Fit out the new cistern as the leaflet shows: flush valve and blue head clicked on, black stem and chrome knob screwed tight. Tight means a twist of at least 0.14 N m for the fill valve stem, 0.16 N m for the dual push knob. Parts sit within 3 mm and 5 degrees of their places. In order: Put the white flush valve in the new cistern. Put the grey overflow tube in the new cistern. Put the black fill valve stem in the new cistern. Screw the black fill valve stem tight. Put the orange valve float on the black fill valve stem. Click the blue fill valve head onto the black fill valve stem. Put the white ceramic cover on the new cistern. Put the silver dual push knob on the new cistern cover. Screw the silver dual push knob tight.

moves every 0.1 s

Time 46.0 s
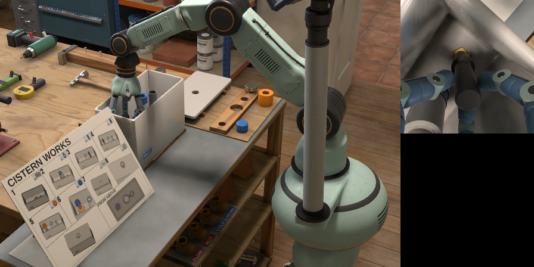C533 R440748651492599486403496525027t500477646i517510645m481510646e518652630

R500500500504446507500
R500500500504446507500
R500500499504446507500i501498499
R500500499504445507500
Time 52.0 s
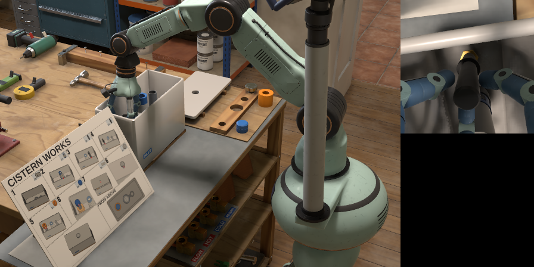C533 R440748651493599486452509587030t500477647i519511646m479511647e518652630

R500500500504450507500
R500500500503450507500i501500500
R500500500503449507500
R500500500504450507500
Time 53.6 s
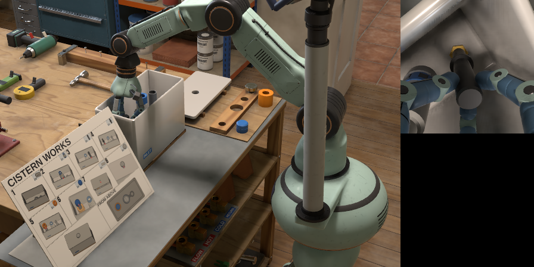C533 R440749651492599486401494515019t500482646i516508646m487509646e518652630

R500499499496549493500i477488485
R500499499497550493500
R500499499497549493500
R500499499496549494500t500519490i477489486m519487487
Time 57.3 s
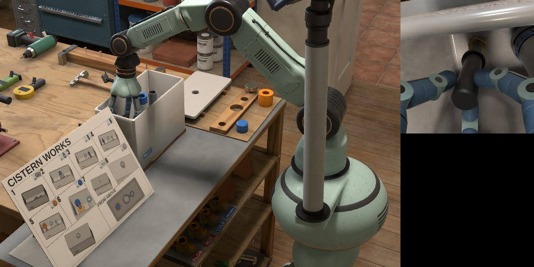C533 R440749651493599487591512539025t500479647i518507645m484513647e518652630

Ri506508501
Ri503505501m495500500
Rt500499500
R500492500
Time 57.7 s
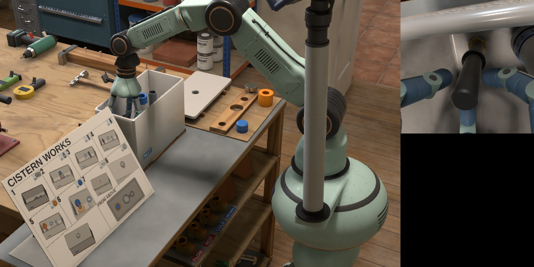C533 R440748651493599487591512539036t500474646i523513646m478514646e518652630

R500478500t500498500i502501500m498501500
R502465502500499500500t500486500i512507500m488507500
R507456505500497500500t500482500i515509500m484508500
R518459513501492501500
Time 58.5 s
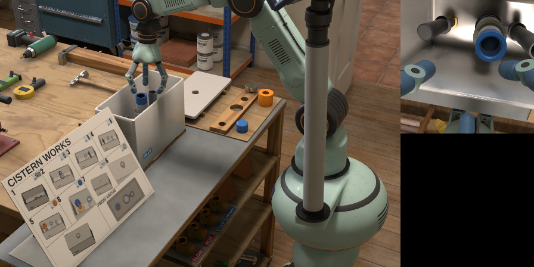C533 R458726665493599488576513564071t500456646i538522646m462522647e533640630

R542499532503481500500
R542499532502481500500
R542500532502481500500
R542500532503481500500
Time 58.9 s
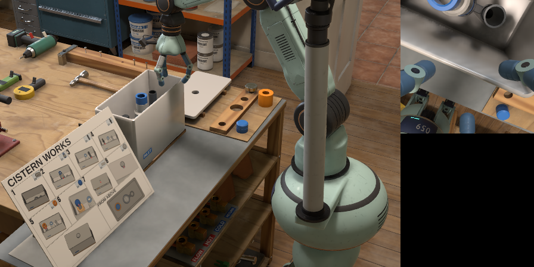C533 R477726679495599490555511583071t500456646i538522646m462522647e542635633

R542500531503481501500
R542502532502481501500
R542506532502481500500
R541511532502481499500
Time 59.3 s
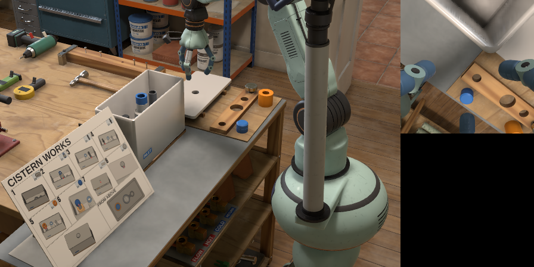C533 R495728693496600492528509595071t500456646i538522646m462522647e549633636

R541516531502481500500
R541521531502482500500
R540523530503482500500
R539525530503482500500
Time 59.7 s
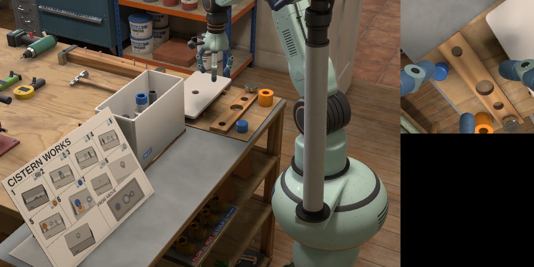C533 R513737707497600495501505600071t500456646i538522646m462522647e553635643

R539525530502482499500
R540526530502482499500
R540526530502482500500
R539525530502482500500
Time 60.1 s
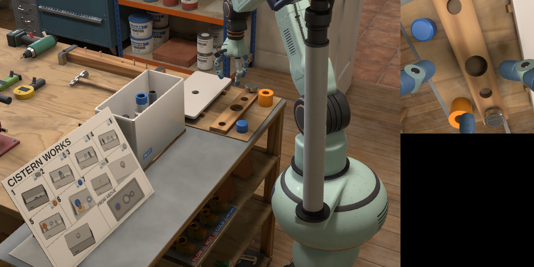C533 R530748720498600496475503597071t500456646i538522646m462522647e557639653

R538525530502482499500
R539526530502482499500
R539525529502483499500
R539525529502483499500
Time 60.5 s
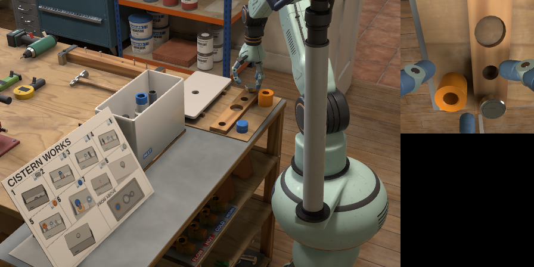C533 R547759733500600498450502587071t500456646i538522646m462522647e562646664

R538525529502483500500
R532521524502485500500
R524515518502489499500
R514508511501494499500
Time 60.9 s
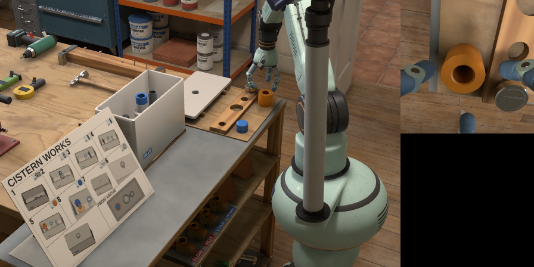C533 R559767743500600500434500575071t500456646i538522646m462522647e567654672

R505504504
hold
hold
R500501499
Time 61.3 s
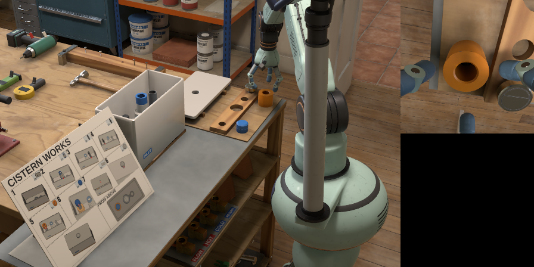C533 R560768743500600500434500575071t500456646i538522646m462522647e568655673

R500509497501499500500
R499519496501498500500
R499522497
R499520499
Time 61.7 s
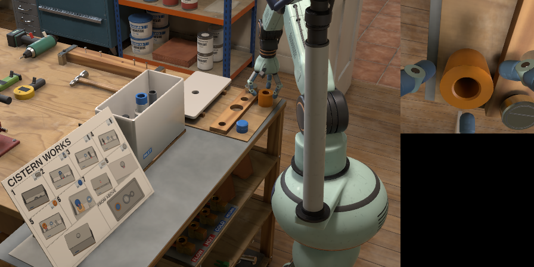C533 R560775742500600501432500574071t500456646i538522646m462522647e567657675

R500511500
hold
hold
Rt500505501i496498501m504497500
hold
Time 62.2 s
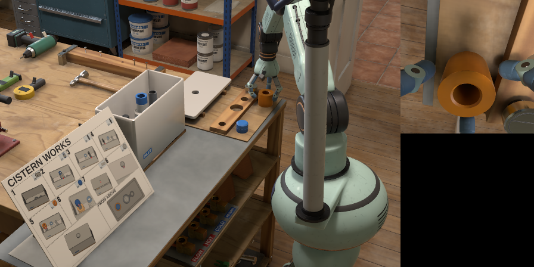C533 R560777742500600501432500574070t500457646i537522646m462522647e567658676

Rt500505500i496498500m504497500
Rt500506500i495497500m505498500
Rt500506500i495497500m505498500
Rt500505500m505498500
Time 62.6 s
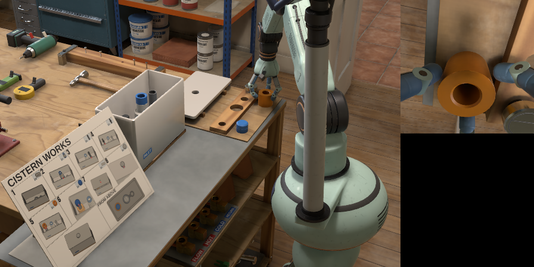C533 R560777742500600501432500574057t500465647i532518647m468519647e567658676

Rt500505500i495497500m505497500
Rt500506500i495497500m505497500
Rt500501500i495497500m500499500
Rt500504498i495497498m505497498
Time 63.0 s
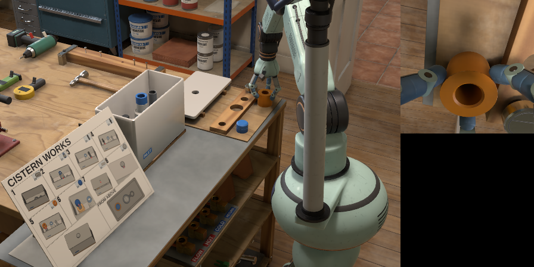C533 R560777742500600501432500574050t500468647i528516647m470517647e567658676

Rt500509497i489494496m512493496
Rt500514495i484491493m519490493
Rt500514495i484491493m519490493
hold
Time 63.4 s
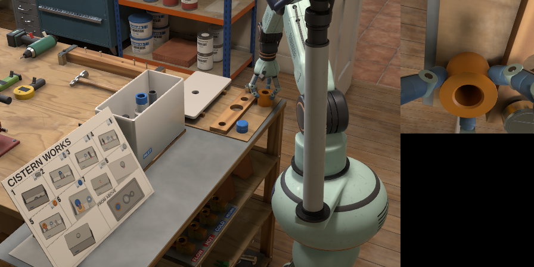C533 R560777742500600501432500574047t500470646i527515646m472517647e567658676

Rm517489493
Rt500512496i484492494
hold
R500498500
R500487499
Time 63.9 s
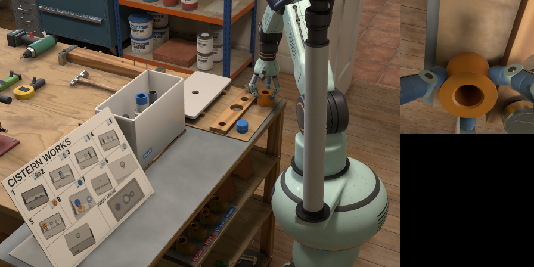C533 R560777742500600501432500574047t500470646i527515646m471517647e567658676

R497474498500499500500
R486466490500494500500
R475463480500488500500
R467464475499485500500
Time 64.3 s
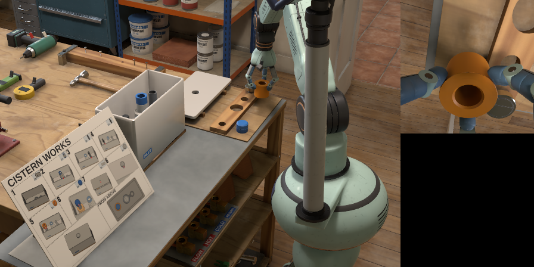C533 R554764738500600501426499567047t500470646i527515646m471517647e565649668

R464466473499484500500
R463468472499483500500
R463469472499483500500
R462470472500483500500
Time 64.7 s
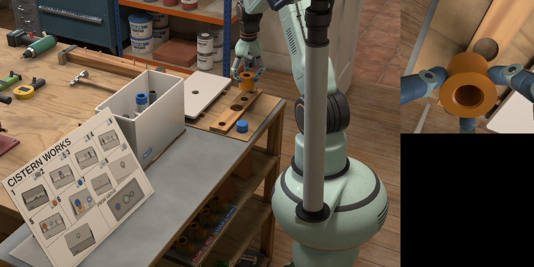C533 R538749726500600501412500547047t500470646i527515646m471517647e560640655

R462471471500483500500
R462472471499483500500i483493494m518489493
R462473471499483500500
R461473471499482501500
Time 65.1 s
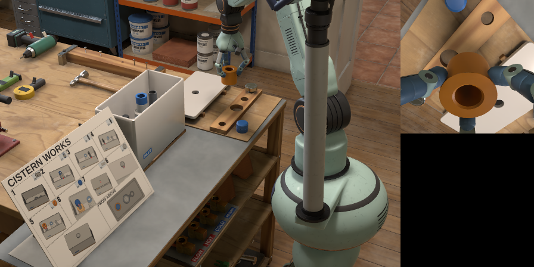C533 R522737713501600501403500523047t500470646i527516646m471517647e557634644

R461473471499482501500
R460473471499482500500
R460474470499482500500
R460478469499482500500
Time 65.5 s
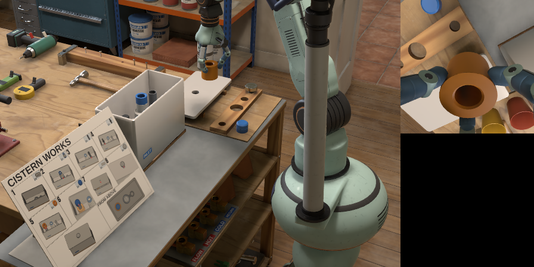C533 R505725700500600501400500495047t500470646i527516646m471517647e554631635

R459482469500482501500
R457488469500481501500
R458493469499481500500
R457497468499481500500
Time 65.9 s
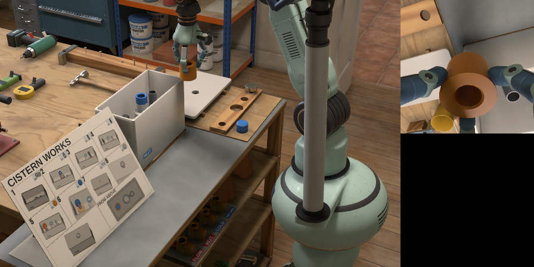C533 R487719686500600501405500468047t500470646i527516646m471517647e549631630

R457499468499481500500
R458500467499480501500
R458501468499481501500
R458501468500481501500
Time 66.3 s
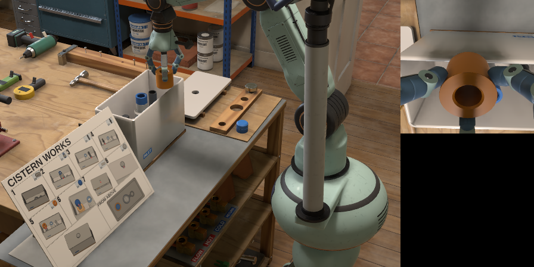C533 R468719672500600500419500442047t500470646i527516646m471517647e540635628

R457502468500481501500
R458503468500481500500
R458506468500481500500
R459511469499481501500
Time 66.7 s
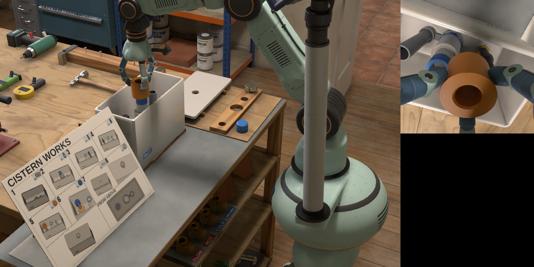C533 R450721658500600501438501421047t500470646i527516646m471517647e529641625

R464516472499483501500
R478520483500490501500
R492522494
R500514500
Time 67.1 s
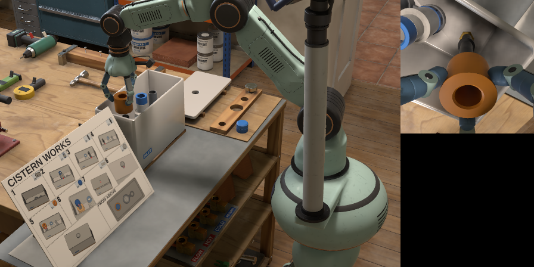C533 R440729650500600500452500412047t500470646i527516646m471517647e521647624

R501505501
hold
hold
R501510502499500501500
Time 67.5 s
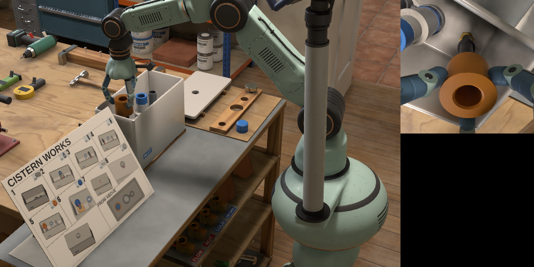C533 R440730650499600500452500412047t500470646i527516646m471517647e521647624

R502522503499500502500
R501529502
R500529500
R500530499
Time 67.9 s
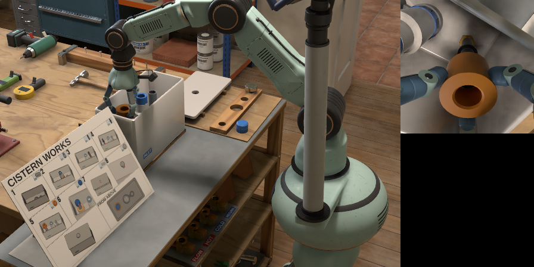C533 R440741651498600499452498412047t500470646i527516646m471517647e519649625

R500530500
R500525500
R500519500
R500513500
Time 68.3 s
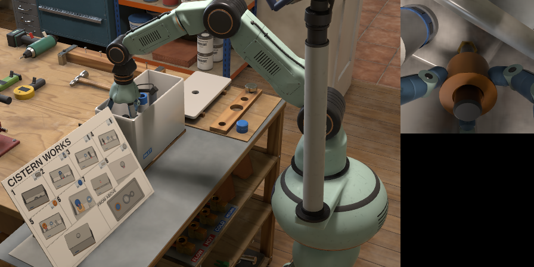C533 R440752651498600499452498412047t500470646i527516646m471517647e516652626

R501510500
R500506500
hold
hold
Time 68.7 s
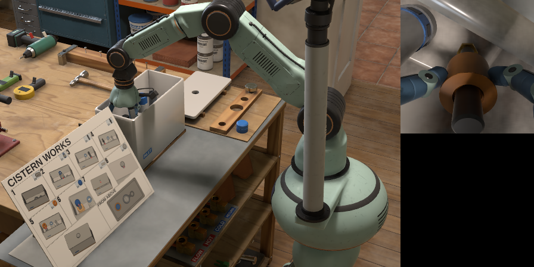C533 R440755651497600499452498412047t500470646i527516646m471517647e515653627

hold
Rt500506498i492497497m510495497
Rt500499500i499500500m501500500
Rt500498500i502501500m498501500
Rt500496500i503502500m496502500
Rt500496500i504502500
Rm497501500
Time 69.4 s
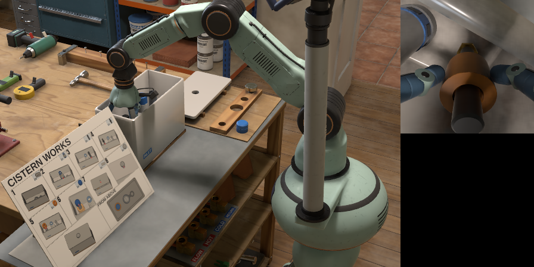C533 R440755651497600499452498412055t500466646i530518646m468519647e515653627

Rt500497500m499500500
Ri502501500
R500493500
R500480500
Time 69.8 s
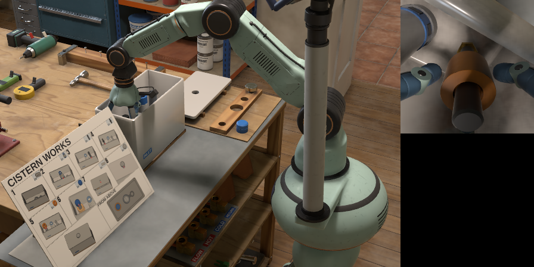C533 R440752651497600499452498412059t500463646i532519646m467519647e516653627

R501465500
R503454501
R511452505t500502500i497498499m504498499
R523457512t500507499i491495498m510495498
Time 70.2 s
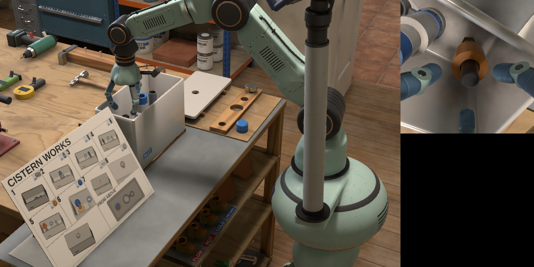C533 R443734652497600500452498412057t500463646i532518646m468518646e522646625

R535467518t500500501i500499500m501500500
R544481522500500499500i502501501
R548492524t500496501
R550497526
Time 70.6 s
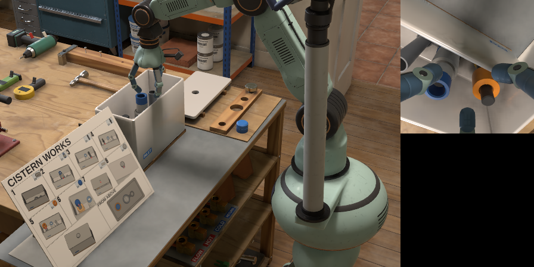C533 R463726662497600500452498412057t500463647i532518647m469518647e536636625

R550500525
R551500525500500498500
R550503525
R550507525
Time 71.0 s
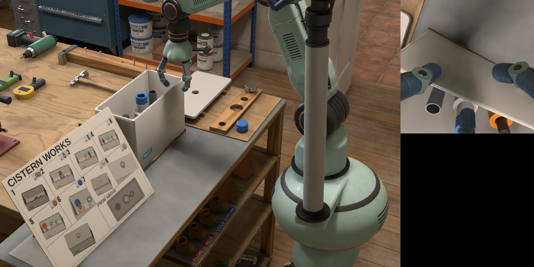C533 R484727673498600499452498412058t500463647i532518647m468518647e548630626

R548514524
R544522522
R541530521
R538535519501500498500
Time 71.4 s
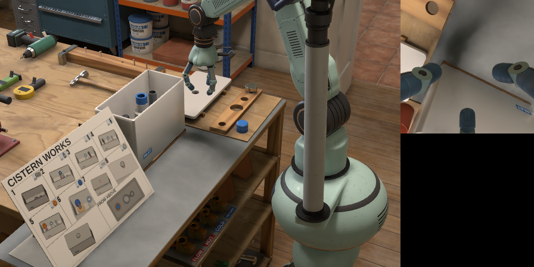C533 R503738683498600499452499412058t500463647i532518647m468518647e554629628

R537538518
R537538518
R537538518
R536538518
